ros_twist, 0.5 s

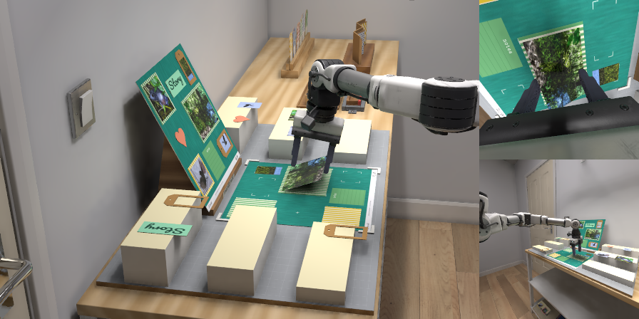R 790 -164 56, 16 -2 -99, 97 -17 17, 66. Base. Camera 870 1349 746, 5 -91 -41, -100 -4 -3

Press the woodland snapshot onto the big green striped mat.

twist: {linear: {x: -0.002, y: 0.001, z: -0.021}, angular: {x: 0.04, y: 0.27, z: 0.00}}
gripper: {position: 0.066}
cmd_vel: {linear: {x: 0.000, y: 0.000}, angular: {z: 0.000}}
